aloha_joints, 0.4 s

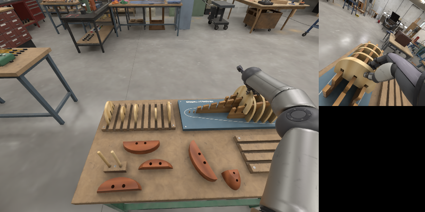R joints 111 41 37 45 -96 -59 107, 640 -503 201, 34 -8 -94, -1 -100 8, 7, tips 13 29 105, 21 48 106, 5 49 105, -8 36 47. Torso joints 834. Base. Camera 132 -5 648, 69 -2 -72, -3 -100 0
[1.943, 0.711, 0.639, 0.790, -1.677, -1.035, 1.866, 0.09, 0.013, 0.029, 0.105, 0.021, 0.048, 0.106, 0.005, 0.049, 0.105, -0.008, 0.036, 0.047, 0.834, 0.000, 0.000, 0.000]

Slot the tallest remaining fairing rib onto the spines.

[1.935, 0.698, 0.635, 0.784, -1.674, -1.051, 1.901, 0.00, 0.017, 0.048, 0.098, 0.018, 0.037, 0.101, 0.005, 0.043, 0.102, -0.008, 0.036, 0.047, 0.834, 0.000, 0.000, 0.000]
